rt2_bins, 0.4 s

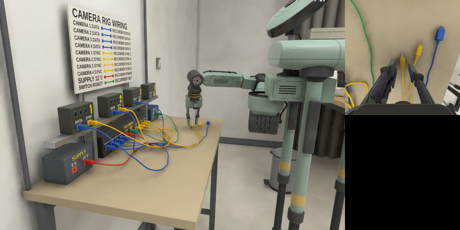R 560 -266 42, 8 -26 -96, -96 -29 0, 29. Base. Camera 336 999 381, 25 -94 -23, -97 -26 0

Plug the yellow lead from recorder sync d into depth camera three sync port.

0 128 128 114 128 128 129 195 128 128 128
